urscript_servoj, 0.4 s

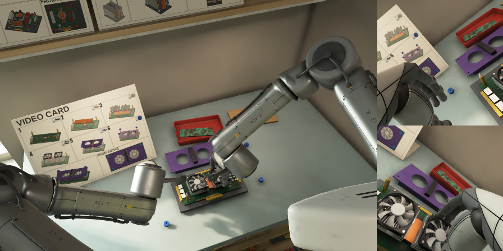R joints 106 29 -118 107 -126 57 -60, 564 -34 882, -1 -2 -100, 100 -3 -1, 57, tips 13 14 134, 26 87 135, 7 88 135, -11 46 60. L joints 94 64 -123 133 25 -59 118, 563 194 923, 0 0 -100, -100 -1 0, 31, tips 15 -27 134, 26 -75 136, 7 -74 136, -11 -43 72. Torso joints 730. Base. Camera 33 223 1734, 67 -19 -72, -31 -95 -3
servoj([1.8577, 0.5061, -2.0551, 1.8649, -2.1933, 0.9876, -1.0498]) # right
rq_move(115) # right
set_thumb([0.013, 0.014, 0.134]) # right
set_index([0.026, 0.087, 0.135]) # right
set_middle([0.007, 0.088, 0.135]) # right
set_ring([-0.011, 0.046, 0.060]) # right
servoj([1.6325, 1.1180, -2.1491, 2.3251, 0.4308, -1.0280, 2.0552]) # left
rq_move(178) # left
set_thumb([0.015, -0.027, 0.134]) # left
set_index([0.026, -0.075, 0.136]) # left
set_middle([0.007, -0.074, 0.136]) # left
set_ring([-0.011, -0.043, 0.072]) # left
set_torso([0.730])
set_base([0.000, 0.000, 0.0000])

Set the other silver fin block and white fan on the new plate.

servoj([1.8501, 0.5018, -2.0560, 1.8616, -2.2008, 0.9890, -1.0454]) # right
set_index([0.026, 0.088, 0.135]) # right
set_middle([0.006, 0.089, 0.136]) # right
set_middle([0.007, -0.075, 0.136]) # left
